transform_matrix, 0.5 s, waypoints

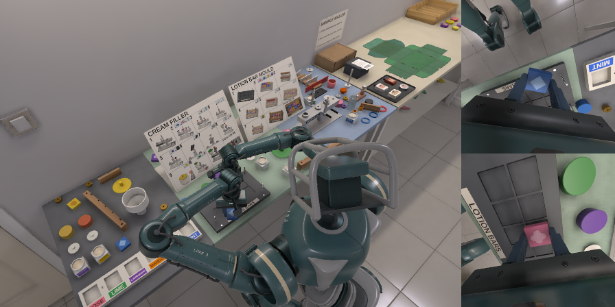R 462 24 47, 0 0 -100, 100 1 0, 43. L 331 120 100, 0 0 -100, 58 82 0, 43. Base. Camera -143 439 1056, 56 -39 -73, -61 -79 -5
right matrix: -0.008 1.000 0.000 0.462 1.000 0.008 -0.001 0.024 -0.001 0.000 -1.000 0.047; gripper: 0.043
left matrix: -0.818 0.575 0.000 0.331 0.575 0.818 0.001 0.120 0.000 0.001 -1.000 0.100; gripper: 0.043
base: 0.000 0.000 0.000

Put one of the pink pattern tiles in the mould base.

right matrix: -0.010 1.000 -0.001 0.463 1.000 0.010 -0.001 0.023 -0.001 -0.001 -1.000 0.032; gripper: 0.034
left gripper: 0.034
